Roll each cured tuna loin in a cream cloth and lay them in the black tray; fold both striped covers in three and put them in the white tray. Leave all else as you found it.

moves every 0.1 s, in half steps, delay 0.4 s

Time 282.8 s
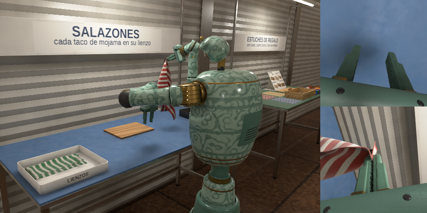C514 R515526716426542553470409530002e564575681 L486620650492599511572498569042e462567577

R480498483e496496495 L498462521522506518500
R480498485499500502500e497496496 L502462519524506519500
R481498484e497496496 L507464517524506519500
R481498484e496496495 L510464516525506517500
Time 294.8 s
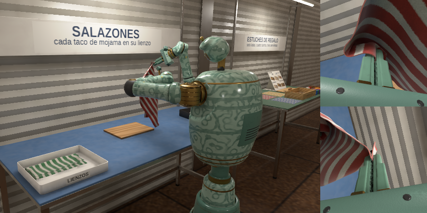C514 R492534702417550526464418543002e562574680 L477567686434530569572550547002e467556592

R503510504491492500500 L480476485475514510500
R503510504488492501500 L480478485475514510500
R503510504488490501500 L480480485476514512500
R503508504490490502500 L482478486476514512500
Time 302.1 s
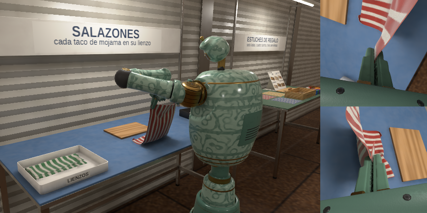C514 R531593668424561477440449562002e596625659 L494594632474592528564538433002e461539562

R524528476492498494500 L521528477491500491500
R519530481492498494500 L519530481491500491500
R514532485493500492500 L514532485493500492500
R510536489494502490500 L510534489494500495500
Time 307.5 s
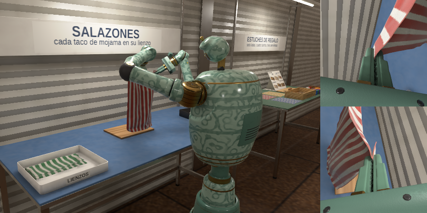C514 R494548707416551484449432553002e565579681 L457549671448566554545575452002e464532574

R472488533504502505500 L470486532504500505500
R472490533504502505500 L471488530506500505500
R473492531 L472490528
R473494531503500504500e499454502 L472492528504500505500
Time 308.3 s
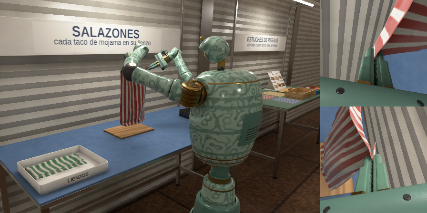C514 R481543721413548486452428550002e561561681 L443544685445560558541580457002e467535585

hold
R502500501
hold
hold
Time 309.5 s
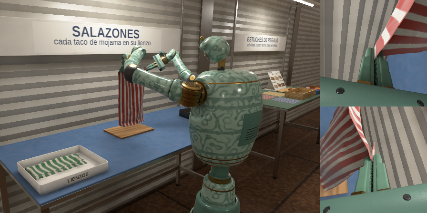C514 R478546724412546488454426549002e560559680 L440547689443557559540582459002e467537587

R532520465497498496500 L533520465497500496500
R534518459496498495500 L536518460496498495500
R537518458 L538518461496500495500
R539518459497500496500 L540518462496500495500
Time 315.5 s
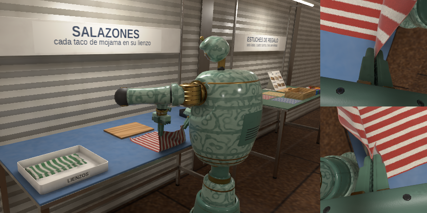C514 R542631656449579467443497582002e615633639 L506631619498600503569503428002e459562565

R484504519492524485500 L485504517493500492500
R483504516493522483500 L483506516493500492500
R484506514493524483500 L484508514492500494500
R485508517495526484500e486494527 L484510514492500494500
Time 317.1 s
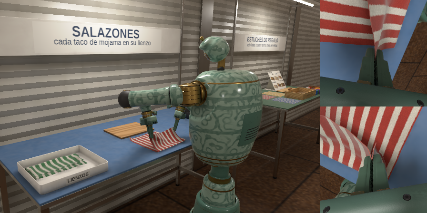C514 R528639669476595480521526594002e599627658 L493640632521595479566470431002e462568576

R489518512499522484500e478488507 L490520511493500492500
R488518510501524485500e479488505 L490520511492500494500
R488520510504524484500e478486507 L488520510492500494500
R489524512506524480500 L488522510491500491500
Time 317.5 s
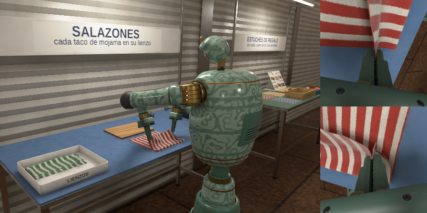C514 R525643672485597483539522589002e595624660 L490644634527592472564461433002e464570581

R489526512508524480500 L487524511491500491500
R490524511507522481500 L488524510491500491500
R495514506504512488500 L495516504
R500504500502504496500 L499504502
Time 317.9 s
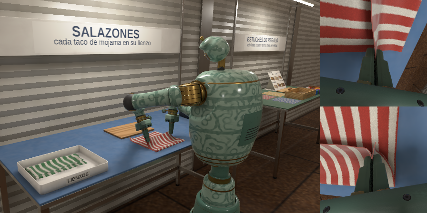C514 R523647674495599486557515581002e590621662 L488649637532589466561454436002e467574586

hold
hold
R500500500
hold
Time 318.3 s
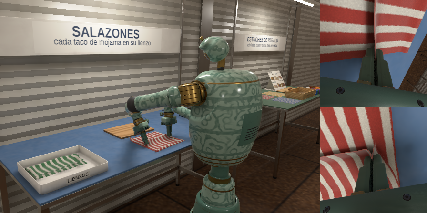C514 R521652676505599490567504574002e585618660 L486653639537585462559447439002e471578592

hold
R506498505500500500510 L500500500498500499510
R512498511500500500523 L500500500498500499509
R514500512 L499498502
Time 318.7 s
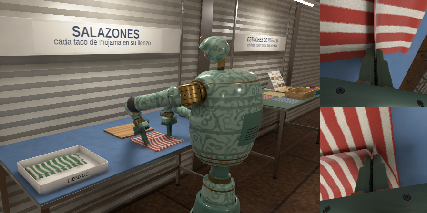C514 R521652676504599490567504574002e585619660 L486653639537585462559447439002e471578592

R512500511500500500513 L499496502500500500504
R510498507 L497496501
R506498505 L496496503502500501503
R503494504 L494492508504500505500
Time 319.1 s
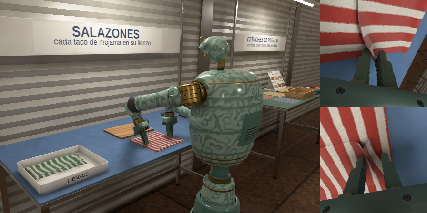C514 R522652678504599490568504574025e586619661 L486653639537585462559447439011e471578593

R503484504e507490530 L490490511509500509500
R501474503e510482550 L486488515511500513500
R500470504e508478554 L484484519512500511505
R498470504e501478546 L484484519511500510500
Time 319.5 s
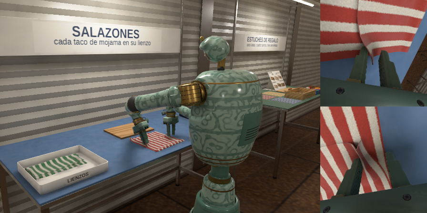C514 R524651679504599490567505574038e588619663 L485652639536585462559448438019e471578593

R495474504500498500500e500480536 L482484518511500510500
R495480504500486500500 L486486515509500509500
R496484503499472502500 L487486511507500508503
R497488505501464503500 L489488512508500506500
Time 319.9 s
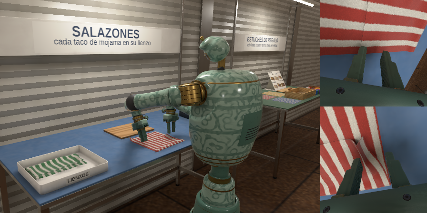C514 R524646680505599490567504574038e589616671 L482649643530591470563458435024e470575591

R495488506501464503500 L489488512508502506500
R492488507501464503500 L489488512505500507500
R492488507501464503500 L489488512505500507500
R491488509501464503500 L491488513508500506500
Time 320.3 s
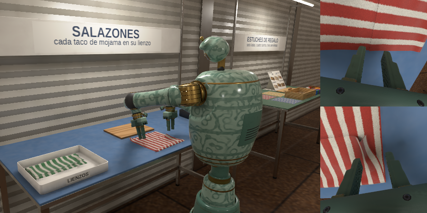C514 R523642681505599491556504583038e589612678 L478647646524594475565466432027e469573590

R489490508501464503500 L492488512508500506504
R489490508500464504500 L493490510506500505500
R488490510500464504500 L492490512506500505504
R488492510501464503500e492482512 L492490512507500508500
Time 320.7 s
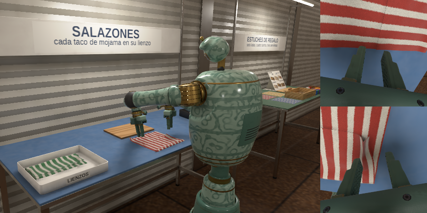C514 R521640683505600494532504595038e587609680 L476644649519596480566473430027e468571590

R484492510501464503500 L492488512507500508500
R484492510501464503500 L494488512506500505500
R484492510501466503500e487492495 L494490512506500505500
R483494511503464504500e485496490 L495490511508500506500
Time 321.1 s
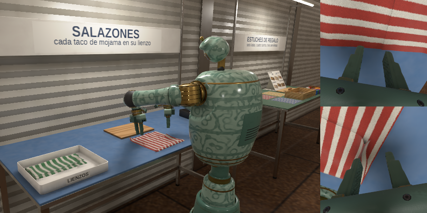C514 R519638685504600495505505600038e586607682 L474642652515598485567479429032e468570590

R482494513503464504500e485496490 L495490511507500508503
R482494513501464503500e484494492 L497490510505500507500
R480494512501464503500e483494489 L497492510506500505500
R479496514503464504500e482492486 L497492510508500506500
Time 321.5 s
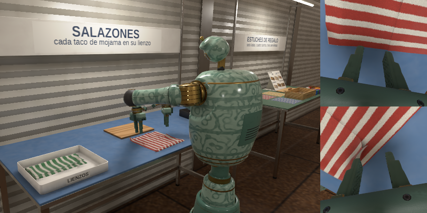C514 R515637687504600497478504597038e583603683 L472640655510599490568486428032e467569589

R477496513503464504500e480492485 L497492510508500506503
R477498513501466503500e479492485 L498492508506500505500
R477500513501468503500e480492485 L498492508506500505500
R486498509501478503500e489494490 L497494505504500505500
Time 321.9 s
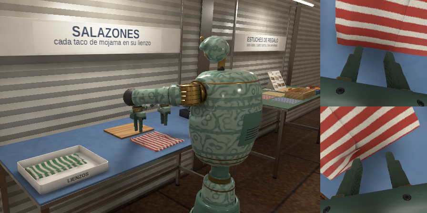C514 R511636690502600499452502588038e579602681 L471638657505600495569493428035e467568589

hold
hold
hold
R476526512495500506500 L491526518
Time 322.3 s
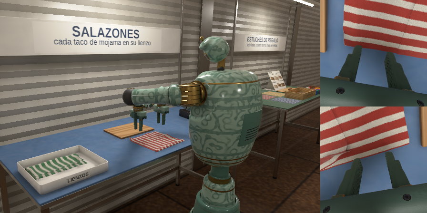C514 R506636693500600500431501572038e574600677 L471637659500600500569500428038e466567588

R455552522490500511500e463490454 L482554536500498500500
R451562520488498514500 L479564541500496500500
R458554517488498514500 L479554536501496503500
R469544511488498514500 L486542527501496503500
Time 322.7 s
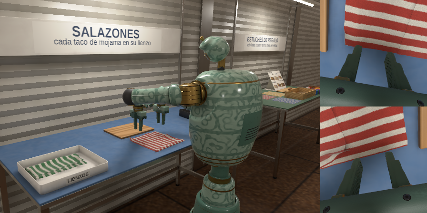C514 R506636694499600500431500572038e574600677 L471637659500600500569500428038e466567588

R477536506490498515500 L494536517
R487528503495500511500 L496530507
R496522500497500505500 L499524502
R499516497 L500518500
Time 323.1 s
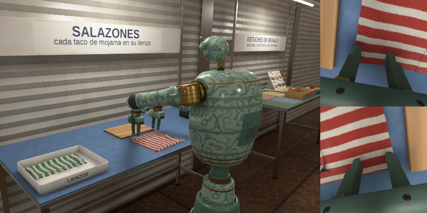C514 R496648698491599490430501571038e567595671 L466650667500600500571500429038e472574597

R501514498 L500514500
R500510500 L500510500
R500506500 L501508498
R500508500
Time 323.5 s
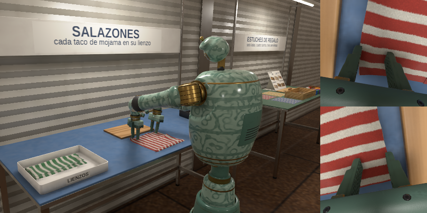C514 R494654699485598485429500570038e565592671 L466656669500600500571500430038e476578600

hold
hold
hold
hold
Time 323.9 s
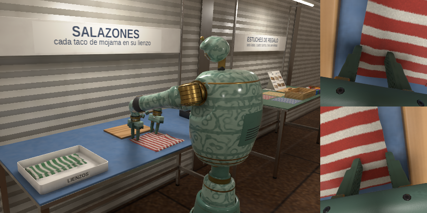C514 R494655698485598485429499570039e564591671 L466657669500600500571500430038e477579601

R502508501500500500493 L500508500500498500494
hold
L501508498500500500500
hold
R503508499501500498495 L501508498500500500495
hold
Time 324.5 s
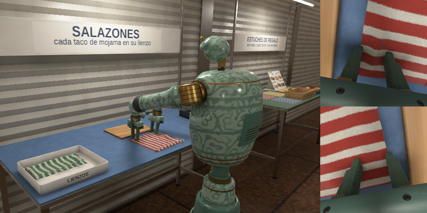C514 R494655698485598485429499570032e564590671 L466657669500600500572500430032e477580601

R504508497500500500494 L501508498500500500494
Re501512489 L502508496
R505508496500500500495 L503508495500500500494
R505508494 L505508494
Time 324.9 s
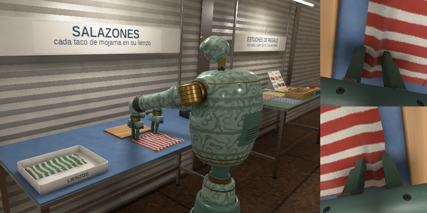C514 R494655698485598486429499570027e564591671 L466657669500600500572500430027e477580601

R507508495498500499494 L505508494500500500495
R507508495 L505508494
R508508493501500498497 L505508494498500499497
R509508491 L506508492
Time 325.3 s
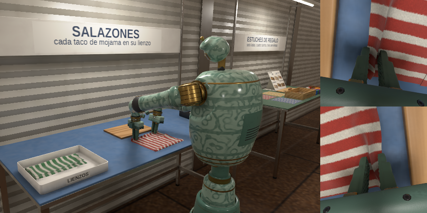C514 R494655698484598486429498570016e565593670 L466657669500600501571501430015e477579600

R509508491 L507508490
R509508491498500499500 L507508490
R511508492 L507508490e496496495
hold
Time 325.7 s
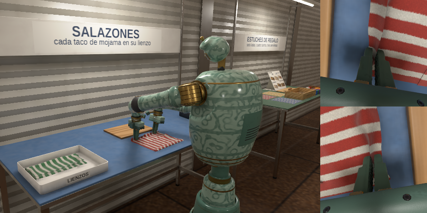C514 R495655697484598487429498570005e566595668 L467657668500600501571501430006e476579599

hold
L502508496
hold
hold
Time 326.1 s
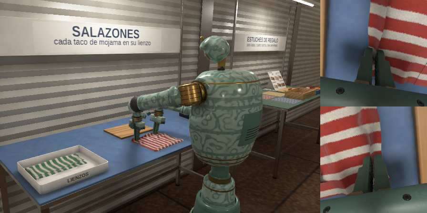C514 R496655696484598486429498570005e567599667 L468657666500600501571501430006e475579597

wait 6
R504488497500500500500 L505488496501500503500
R506466496504500502500 L505466494503500504500
R507454495504500505495 L505454494504500505495
R510458489504500505500 L508456493504500505500
R510464489504500505500 L511462492504500505500
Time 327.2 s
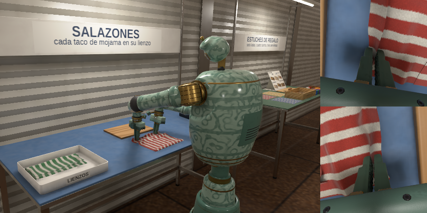C514 R496655695484598486429499570004e567599667 L469657666499600501571501430006e474578597

R510468489504500505500 L512466490504500505500
R514472487504500505500 L516472486504500505500
R517474484504500505500e525526499 L515474483504500505500
R519478481506500505500e527526500 L518478482504500505500
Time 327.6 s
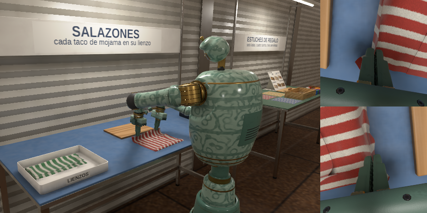C514 R498646694481598489429494570002e570604665 L470648665496600504571506430002e470574593

R519482481504498505500 L521482481506500505500
R522484480504498505500 L522482480505500507500
R523484478506500505500 L523484478505500507500
R526486475505500507500 L526486475506500505500
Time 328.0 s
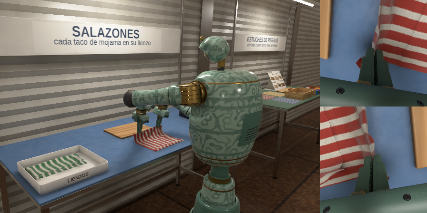C514 R501640691477597493430488570002e574609663 L473642662492599508571511431002e467570588

R527488473505500507500 L527488473506500505500
R525492473506500505500 L527492473505500507500
R525496473506500505500 L527494473505500507500
R527500473506500505500 L529500474506500505500
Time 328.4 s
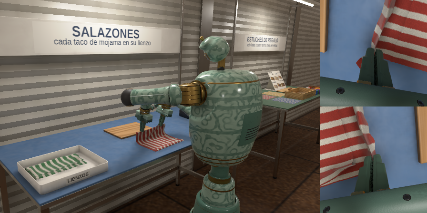C514 R505637687473596498430482569002e580614662 L477638657487598512570518431002e464567583

R527502473504500505500 L527504473504500505500
R526508475504500505500e531522487 L527508473503500504500
R524512474504500505500 L526512475503500504500
R524514474503498504500 L526516475504500505500
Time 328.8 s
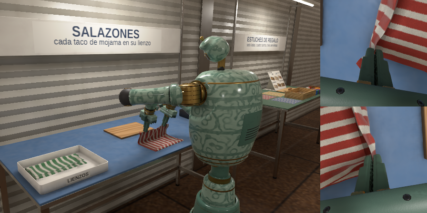C514 R511635681468595502431475568002e587620659 L483637652482597517569525432002e463566579

R524516476503500504500 L524516474504500505500
R526524475504500502500 L524522474e502510496
R527530473 L526530475e503514499
R525536477 L525536477
